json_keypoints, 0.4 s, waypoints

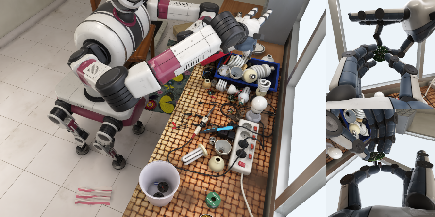R 776 -49 381, 35 79 -50, -8 55 83, 1, tips 0 -11 129, 23 86 142, 0 8 131, -23 84 143. L 737 -44 357, 91 -21 37, -18 -98 -12, 25, tips 0 18 144, 23 -16 145, 0 -24 147, -23 -16 145. Camera 750 -806 844, -24 60 -76, 93 37 0
{"right": {"points": [733.2, -143.9, 441.0, 776.3, -54.7, 372.5, 774.7, -42.9, 390.1], "thumb": [0.0, -11.5, 128.8], "index": [23.0, 86.2, 141.8], "middle": [0.0, 7.5, 130.6], "ring": [-23.0, 83.9, 143.1]}, "left": {"points": [628.6, -18.8, 312.9, 733.3, -65.8, 354.5, 741.2, -22.2, 359.8], "thumb": [0.0, 18.2, 143.7], "index": [23.0, -16.0, 144.8], "middle": [0.0, -24.1, 147.1], "ring": [-23.0, -16.5, 145.0]}}

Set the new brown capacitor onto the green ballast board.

{"right": {"points": [730.4, -142.3, 441.7, 773.3, -53.8, 372.2, 771.9, -42.2, 389.1], "thumb": [0.0, -5.7, 125.7], "index": [23.0, 86.1, 141.8], "middle": [0.0, -2.0, 124.9], "ring": [-23.0, 88.8, 139.7]}, "left": {"points": [628.8, -19.2, 312.8, 734.7, -59.3, 355.3, 740.2, -29.4, 358.9], "thumb": [0.0, 14.0, 142.3], "index": [23.0, -16.2, 144.8], "middle": [0.0, -16.7, 144.9], "ring": [-23.0, -16.6, 145.0]}}
